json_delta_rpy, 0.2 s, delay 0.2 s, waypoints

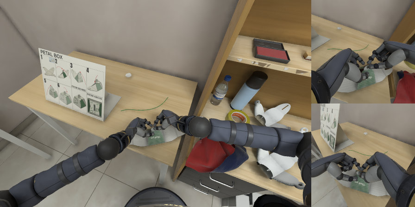R 427 -21 99, -6 61 -79, 99 10 0, 0, tips 16 38 124, 17 54 125, 6 43 69, -10 41 60, -21 40 55. L 423 3 81, 10 -76 -64, -99 -13 0, 16, tips 15 -24 124, 15 -67 125, 7 -43 74, -9 -40 66, -21 -39 60. Base. Head -3 52. Camera 125 -4 652, 62 -3 -79, -5 -100 0

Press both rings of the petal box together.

{"right": {"position": {"x": 0.0, "y": 0.0, "z": 0.1}, "rotation": {"roll": -0.1, "pitch": 0.2, "yaw": -0.1}, "thumb": {"thumb_x": 0.9, "thumb_y": 3.2, "thumb_z": -1.0}, "index": {"index_x": 0.4, "index_y": -3.2, "index_z": -1.1}, "middle": {"middle_x": 0.0, "middle_y": -0.1, "middle_z": -0.2}, "ring": {"ring_x": -0.2, "ring_y": -0.8, "ring_z": 0.4}, "little": {"little_x": 0.3, "little_y": 0.0, "little_z": -0.1}}, "left": {"position": {"x": 0.1, "y": 0.4, "z": -0.6}, "grip": 0.05, "thumb": {"thumb_x": 0.1, "thumb_y": -7.1, "thumb_z": 0.0}, "index": {"index_x": 0.1, "index_y": 8.4, "index_z": 0.1}, "middle": {"middle_x": 0.0, "middle_y": 0.0, "middle_z": 0.1}, "ring": {"ring_x": 0.0, "ring_y": -0.1, "ring_z": -0.7}, "little": {"little_x": 0.5, "little_y": 0.3, "little_z": -0.5}}, "base": {"forward": 1.0, "left": 0.0, "turn_left": 0.0}, "head": {"pan": -0.1, "tilt": -0.1}}
